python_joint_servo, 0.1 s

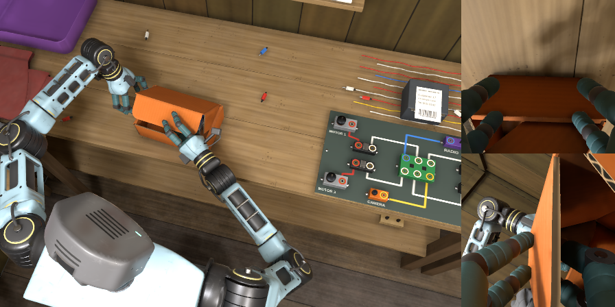R joints 21 25 -50 108 -147 1 -29, 502 77 160, 59 79 17, 47 -16 -87, 1, tips 18 -10 130, 19 7 130, -19 4 129, -19 -13 130. L joints 76 39 -70 66 -90 91 20, 577 237 85, -3 -25 -97, 100 -7 -1, 70, tips 18 43 131, 19 -43 131, -19 -43 131, -19 43 131. Torso joints 613. Base. Camera 11 -263 1181, 38 14 -91, 25 -97 -4
right.servo_j([0.365, 0.436, -0.870, 1.882, -2.558, 0.019, -0.509])
right.gripper.move(0.001)
right.move_thumb(0.018, -0.010, 0.130)
right.move_index(0.019, 0.007, 0.130)
right.move_middle(-0.019, 0.004, 0.129)
right.move_ring(-0.019, -0.013, 0.130)
left.servo_j([1.331, 0.688, -1.226, 1.148, -1.576, 1.586, 0.358])
left.gripper.move(0.070)
left.move_thumb(0.018, 0.043, 0.131)
left.move_index(0.019, -0.043, 0.131)
left.move_middle(-0.019, -0.043, 0.131)
left.move_ring(-0.019, 0.043, 0.131)
torso.move(0.613)
base.move(0.000, 0.000, 0.000)

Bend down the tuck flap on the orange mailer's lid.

right.servo_j([0.196, 0.243, -0.631, 2.067, -2.518, 0.534, -0.431])
right.gripper.move(0.023)
right.move_thumb(0.018, -0.023, 0.130)
right.move_index(0.019, 0.023, 0.130)
right.move_middle(-0.019, 0.022, 0.130)
right.move_ring(-0.019, -0.025, 0.130)
left.servo_j([1.320, 0.695, -1.232, 1.166, -1.590, 1.564, 0.364])
left.move_thumb(0.018, 0.044, 0.131)
left.move_middle(-0.019, -0.046, 0.131)
left.move_ring(-0.019, 0.043, 0.132)
